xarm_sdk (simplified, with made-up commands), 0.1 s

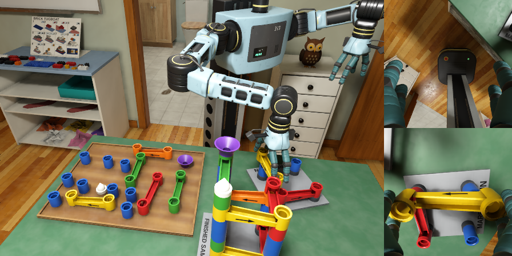R 478 -305 118, -1 0 -100, -91 41 1, 112, tips 19 -73 126, 19 74 126, -19 74 126, -19 -74 126. L 423 102 305, 0 0 -100, 0 -100 0, 112, tips 19 66 131, 19 -66 131, -19 -66 131, -19 66 131. Base. Camera 867 -847 661, -70 45 -55, 54 84 1
right.set_servo_cartesian([477.6, -304.6, 117.6, 179.6, 0.0, -114.2])
right.set_gripper_position(850)
right.move_thumb(18.8, -72.9, 126.2)
right.move_index(18.6, 73.6, 126.2)
right.move_middle(-18.6, 73.9, 126.1)
right.move_ring(-18.6, -74.0, 126.0)
left.set_servo_cartesian([423.3, 102.0, 304.9, -179.9, 0.1, 0.0])
left.set_gripper_position(850)
left.move_thumb(18.6, 66.1, 131.0)
left.move_index(18.6, -66.1, 131.1)
left.move_middle(-18.6, -66.1, 131.1)
left.move_ring(-18.6, 66.1, 131.0)
base.move(0.0, 0.0, 0.0)

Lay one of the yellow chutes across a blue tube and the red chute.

right.set_servo_cartesian([490.6, -293.8, 117.8, 179.9, -0.3, -110.7])
right.move_thumb(18.1, -68.0, 128.3)
right.move_index(19.6, 64.6, 130.2)
right.move_middle(-17.6, 65.9, 129.1)
right.move_ring(-17.6, -65.0, 130.0)
left.set_servo_cartesian([423.2, 101.8, 304.8, -180.0, 0.1, 0.0])
